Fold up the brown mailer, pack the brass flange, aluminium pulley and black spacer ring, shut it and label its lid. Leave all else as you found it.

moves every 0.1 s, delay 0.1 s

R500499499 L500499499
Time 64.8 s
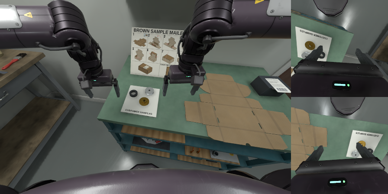C552 R536586322500600500400500497110e598506281 L455593326499600500400499497110e400509277 E498551

E490499
E466498
E433496
E402495
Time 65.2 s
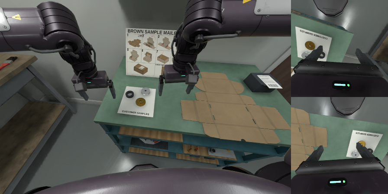C551 R519586327500600500402500479110e587506297 L439593316499600500402499479110e394509259 E487551

E382494
E377493
E389494
E416495
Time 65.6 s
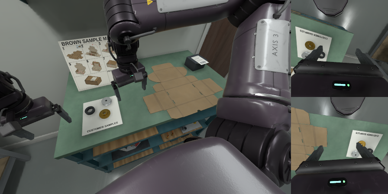C549 R470586323500600500425500434110e543507331 L405593275500600500425499434110e393509202 E458549

R501500499
L501500499
hold
hold
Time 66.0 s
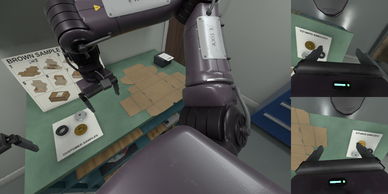C549 R459587319500600500433500426110e532507335 L401593263500600500433499426110e397510190 E451549

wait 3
R501498499 L501498499
R501493499e498494500 L501493499e500494502
R501484499e498485500 L501484499e500485502
R501478499e498479500 L501478499e500480502
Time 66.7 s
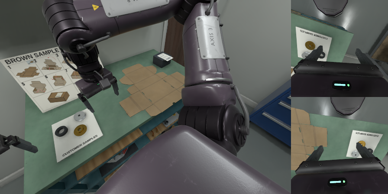C549 R459586319500600500433500426110e532506335 L401593263500600500433500426110e398508190 E451549

R501476499e498479500 L501476499e500479502
R501478499e498480500 L501478499e500480503
R500484499e497482501 L501484500e499482503
R500492499e497490501 L501492500e499490503
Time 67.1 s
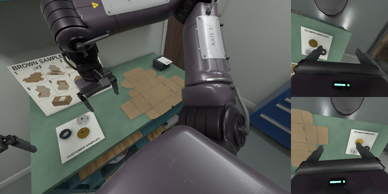C549 R459586319500600500433500426110e531506335 L401592263500600500433500426110e397508190 E451549

R501498500e498497500
hold
R501499499
L501499499
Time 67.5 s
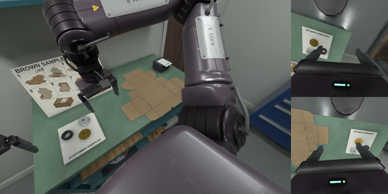C549 R459587319500600500433500426110e532507335 L401593263500600500433499426110e397510190 E451549

hold
B499496498
B498488494
B497479489
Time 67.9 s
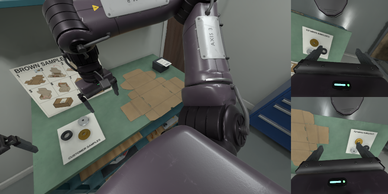C549 R459586319501600500433501426110e533507336 L401594264500600500433500426110e399510191 E451549

B495471484
B493463480
B492456476
B491450473
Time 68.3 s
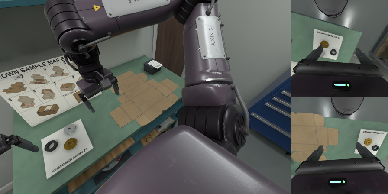C549 R460587319500600500433500426110e533507335 L401593264500600500433500426110e398509191 E451549

B490446471
B489442469
B489439467
B489439467
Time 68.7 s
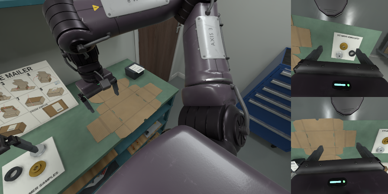C549 R459587319500600500433500426110e532507335 L401594263500600500433500426110e398510190 E451549

B488439467
B489440468
B490443469
B490447471
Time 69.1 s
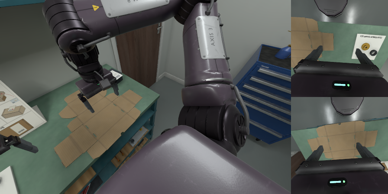C549 R459587319500600500433500426110e531507334 L401593263500600499433499426110e397510189 E451549

B491453474
B493459478
B494466482
B495474486
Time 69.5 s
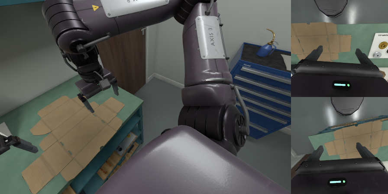C549 R459587319500600500433500426110e529507333 L400593263499600499433499426110e396510187 E451549

B497482491
B499491495
hold
hold
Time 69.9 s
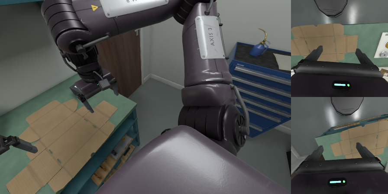C549 R459587319500600500433500426110e530507334 L400593263499600499433499426110e396510189 E451549

hold
hold
hold
E502500
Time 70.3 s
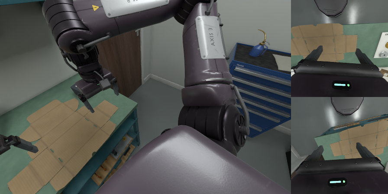C549 R459587319500600500433500426110e531507335 L401593263500600500433499426110e397510190 E451549

E519499
E548497
E583496
E612494
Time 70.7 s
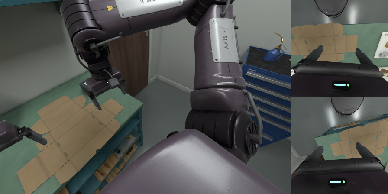C548 R475587325500600500422500438110e549507328 L408594280500600500421499438110e392510208 E461548

E629493
E633493
E622494
E597495
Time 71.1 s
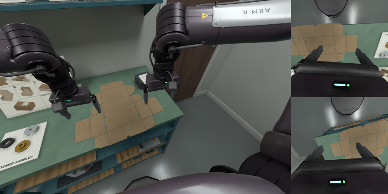C547 R529587323500600500401500489110e594507287 L449594321499600500401499490110e397510269 E493546

E561497
hold
hold
hold
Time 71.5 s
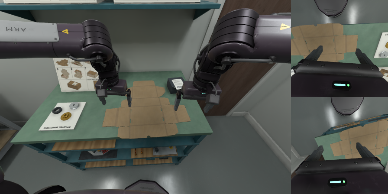C546 R548587315500600500401500510110e604508266 L469594329499600500401499510110e407511289 E505546

hold
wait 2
R495505506501482500460e489491502 L502505502501517500460
R490511513503463499460e482488506 L505511505503533501460
R488515516504457498460e483494511 L505514506503539501460
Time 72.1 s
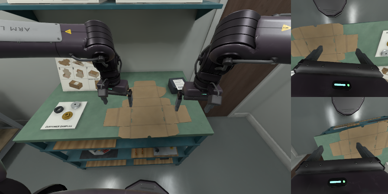C546 R547589317500600501400500491110e600505266 L470596331499600501404499528110e409510290 E506546

R489517515503457498500e486501515 L505515506503539502500
R489518514503457497500e486503516 L505516505503539503460
R490518513503457496460 L506516504503539503460
R489517513503457495460 L506516504503539503460
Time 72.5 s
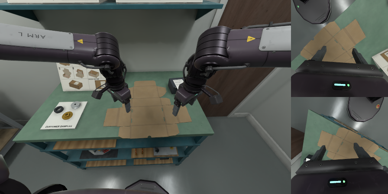C546 R542597324502600506427506432079e594505272 L472603333498600506437494577071e413510292 E506546

R488517513503458495460 L506516505503539504460
R488518513502458495460e479499512 L506516505503539504460e509507510
R489518513502457495471e481501513 L507515505502539504472
R488517514502457495500e486508515 L507514506502539504500e508510511
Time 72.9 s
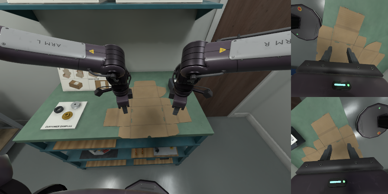C546 R537605331504599511484512402036e585505278 L475611336497599511492489599034e417511296 E506546

R489517513502457495500e490513517 L508514506502539505500e507512511
R489518512502457495500e491514515 L509515506502539505500
R490518511502457494500e492515515 L510514506502539505500e509510510
R491519510502457494500e493515514 L508514505502539505500e507511510
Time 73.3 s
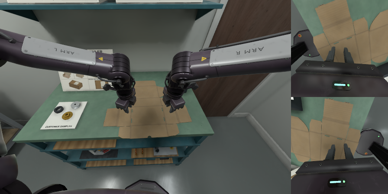C546 R532615337503599517556512418028e581510284 L479618339498599515557489581028e420516300 E506546

R492520511502457494500e495516513 L507515505502539505500e510506507
R493521510503458494500e498519513 L506516504502539506500e510506507
R494522510503458494500e496517511 L505517503502538506500e506512508
R495524509503459493500e495519512 L505518503503537506500e504517509
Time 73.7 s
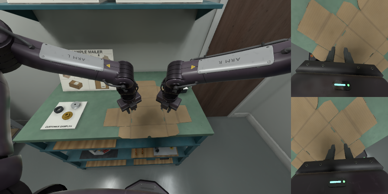C546 R528624342500598521595506469028e580517289 L482626342499598519593494535028e424519303 E506546

R496524508503464493500e494518511 L504519502503533506500e504517509
R497515504502478496500e495511507 L502512501502520504500e503511506
L500503500501507501500
R500499498
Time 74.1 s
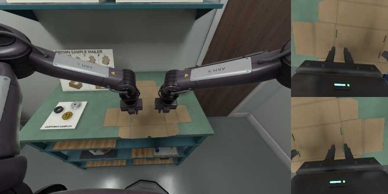C546 R527631345499597523600500504028e578522292 L483631343499598521600500504028e424523305 E506546

hold
hold
hold
R500508499 L500508499500500501522
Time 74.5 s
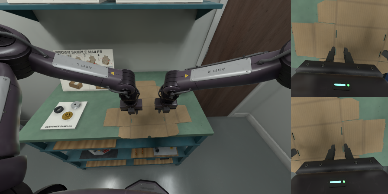C546 R527631345499597523600500503028e578522292 L483631343500598522600499503028e424523305 E506546

R500516498e499516507 L500516499499500501500
R500519498e501521508 L500519499
R500518499499500500500e500520508 L500518499e502516506
R499515499 L499516498e499518506
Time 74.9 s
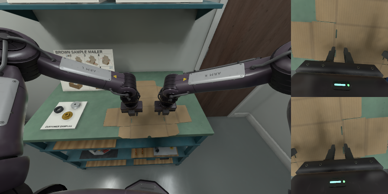C546 R527638345499597523600500503028e579529295 L483638343499598521600500503035e426529307 E506546

R499512498 L499512498e500517505
R500506498 L500506498
R500502497 L500502497
R500502488500501500500 L500502489e497507501
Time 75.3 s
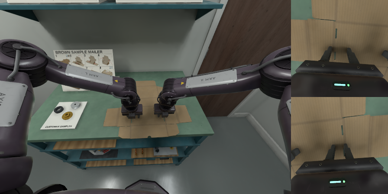C546 R527642345499597523600500503028e578531296 L483642343499598521600500503050e425532309 E506546

R500502477e508505499 L499502479499501500500e490511500
R500502471499501500500e513510498 L499502473e492509500
R500502472e510508499 L499502474499501500500e494505499
R500502482500501500500 L499502483
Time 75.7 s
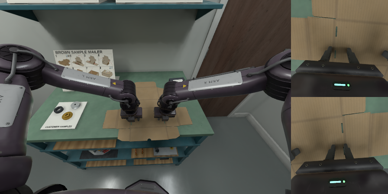C546 R526642337500597523600500502028e583532294 L483642335499598521600500502050e421535308 E506546

R500500491 L499500493
R500492497 L500492497
R498483498500500503500 L500482500500501498500
R488476494501498516500 L499473507498503490500
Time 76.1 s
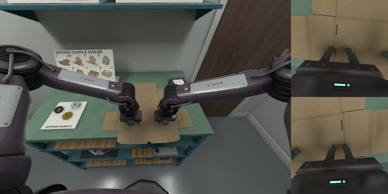C546 R526640333499597523600501501028e585531293 L482640332500598520600500501050e419533306 E506546

R478474488501496531500 L497469513495504483500
R476477485496492537500 L497470519493506479500
R480482484490487537500 L498472523491507478500
R483487484486485537500e531529478 L497475527490507478500
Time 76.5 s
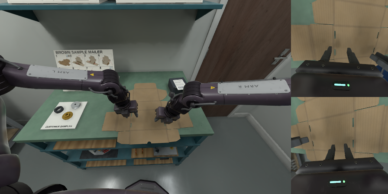C546 R517630329456588517590543509028e608539280 L481627340526596511597474495050e401534297 E506546

R485489483484486536500 L496477529490506478500
R489490478482488536500 L495479529491505478500
R492492472480493536500 L494481529492504478500
R499496465479503534500 L492485529494502477500
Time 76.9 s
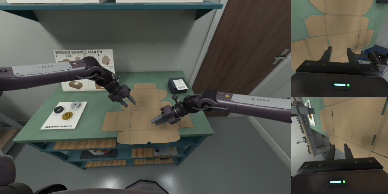C546 R511625318413546484546589502028e616554273 L479617354560580492580440494050e397539295 E506546

R505501461481513530500 L489489529495501477500
R512507462489525523500 L484495527497500477500
R516512467496534516500 L480500524498499477500
R518517475504538512500 L475507519498499477500
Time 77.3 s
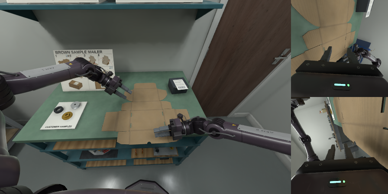C546 R514627305401513505512597479028e626569250 L474614366581557488557418497050e398549297 E506546

R518522483511537508500e503523470 L473512515498500477500
R514531494515533501500 L475520511498501479500
R507536502515528495500 L480523507498501483500
R503525502509517496500 L489515502499500490500
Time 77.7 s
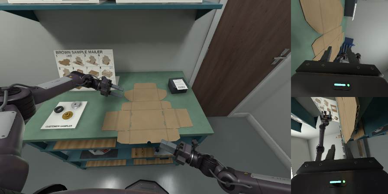C546 R521638300416501554498600494028e624581243 L463620373595528486528404500050e405566302 E506546

R501509499 L497504498500500497500
R500501498
hold
hold
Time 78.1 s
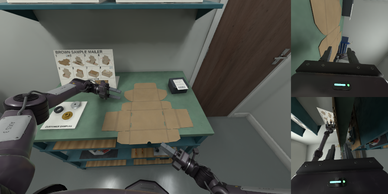C546 R521642300422500562500600500028e623585243 L461623373596522485523403500050e406568301 E506546

hold
hold
R499499499
hold
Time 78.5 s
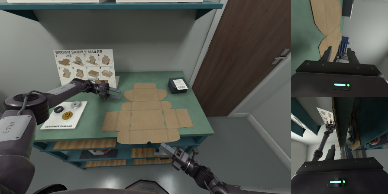C546 R521642300422500562500600500028e623585243 L461623373596523485523403501050e406568301 E506546

hold
hold
R494500505500499500500
R487500511
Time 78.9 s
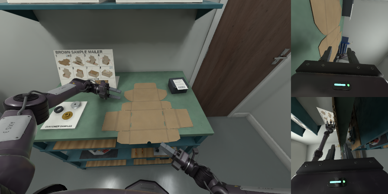C546 R520643301421500562500600500028e622585244 L461623373596523485523403500050e406568301 E506546

R484499512501499500500
R485499512
R485500511
R486499509
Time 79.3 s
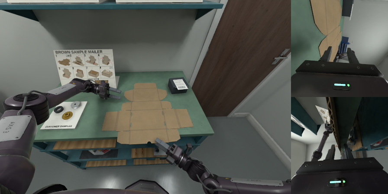C546 R513643307421499561500600500028e619589249 L461623373596523485523403501050e406568301 E506546

R491499505
hold
hold
R501500499
R501500499500500500472
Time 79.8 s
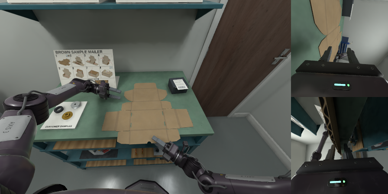C546 R511643309421500561500600500028e617590250 L461623373596523485523403500050e406568301 E506546

hold
R500499499
hold
hold
hold
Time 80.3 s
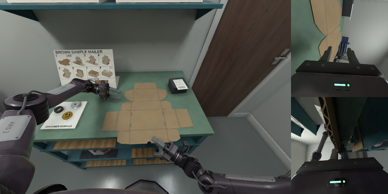C546 R511642309421500561500600500003e617590250 L461623373596523485523403501050e406568301 E506546

R501498499498500500500
R501494500488500499500e508485502
R500489501478500499500e514474500
R500488502473500499500e515471498
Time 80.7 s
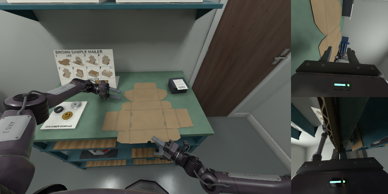C546 R511640309421511560501599483003e621584250 L461623373596523485523403501050e406568301 E506546

R500488503472500499500
R500489504471500499500
R500489505471499498500
R500490506471499498500
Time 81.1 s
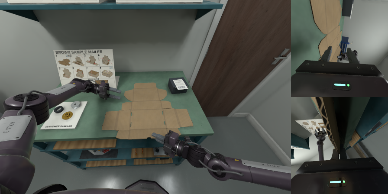C546 R510634312421539548502580440003e626573249 L461623373596523485523403501050e406568301 E506546

R500491507471500499500
R500492508471500499500
R499493509471500499500e492486526
R499494510471500499500
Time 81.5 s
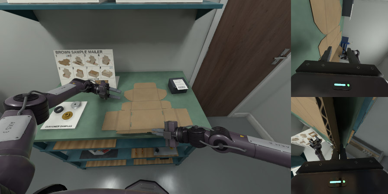C546 R510631315422555531503553415003e625566256 L461623373596523485523403500050e406568301 E506546

R499495510470499499500
R499496510470499499500
R499497511471500499500
R499499511472500499500
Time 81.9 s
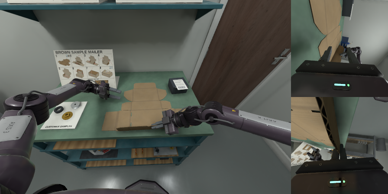C546 R510630321423564504504511401003e618563269 L461623373596523485523403501050e406568301 E506546

R499500511472500499500
R499501511472500499500e471498532
R500503511472501499500e468499533
R500504511472501499500e464501531
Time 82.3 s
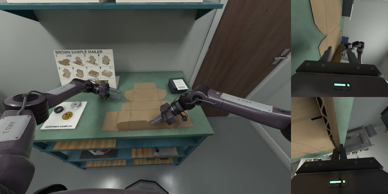C546 R510630327425560473504463407003e607562282 L461623373596523485523403500050e406568301 E506546

R500506510473500499500e458501531
R500507509473500499500
R500507508475500500500
R499504505485501500500
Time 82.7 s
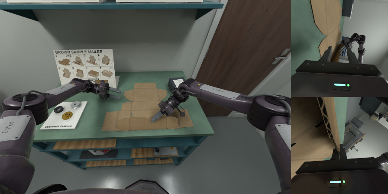C546 R510633331425546452503430428003e587562294 L461623372596523485523403501050e406568300 E506546

hold
hold
hold
hold
